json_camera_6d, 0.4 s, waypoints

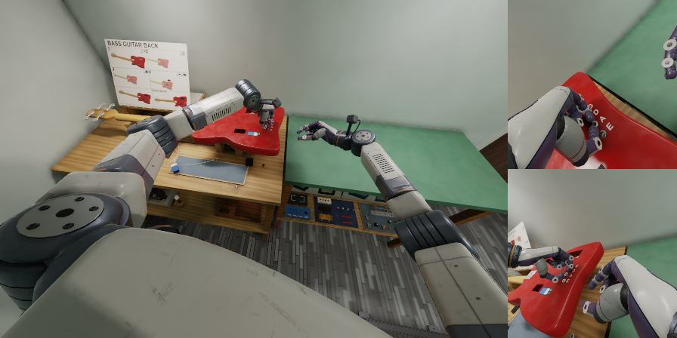R 193 -141 697, -91 19 37, 8 -80 60, 10, tips 15 29 125, 16 65 125, 6 44 74, -10 40 66, -21 39 59. L 64 -196 770, 11 65 75, -49 70 -53, 1, tips 17 -34 107, 19 -56 108, 6 -44 66, -10 -41 59, -22 -40 53. Base. Head 26 53. Camera 1440, 0 -60 -80
{"right": {"position": [0.193, -0.141, 0.697], "rotation": [-0.405, -0.576, -0.710, 0.076, -0.795, 0.602], "gripper": 0.010, "thumb": [0.015, 0.029, 0.125], "index": [0.016, 0.065, 0.125], "middle": [0.006, 0.044, 0.074], "ring": [-0.010, 0.040, 0.066], "little": [-0.021, 0.039, 0.059]}, "left": {"position": [0.064, -0.196, 0.770], "rotation": [0.866, 0.307, -0.395, -0.487, 0.698, -0.526], "gripper": 0.001, "thumb": [0.017, -0.034, 0.107], "index": [0.019, -0.056, 0.108], "middle": [0.006, -0.044, 0.066], "ring": [-0.010, -0.041, 0.059], "little": [-0.022, -0.040, 0.053]}, "base": [0.000, 0.000, 0.000], "head": [0.453, 0.925]}

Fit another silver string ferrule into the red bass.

{"right": {"position": [0.193, -0.141, 0.697], "rotation": [-0.405, -0.576, -0.710, 0.075, -0.795, 0.602], "gripper": 0.010, "thumb": [0.015, 0.029, 0.125], "index": [0.015, 0.064, 0.126], "middle": [0.006, 0.044, 0.074], "ring": [-0.010, 0.040, 0.066], "little": [-0.021, 0.039, 0.059]}, "left": {"position": [0.064, -0.196, 0.771], "rotation": [0.866, 0.307, -0.395, -0.487, 0.698, -0.526], "gripper": 0.008, "thumb": [0.017, -0.029, 0.107], "index": [0.019, -0.062, 0.108], "middle": [0.006, -0.044, 0.067], "ring": [-0.010, -0.041, 0.059], "little": [-0.021, -0.040, 0.053]}, "base": [0.000, 0.000, 0.000], "head": [0.451, 0.925]}
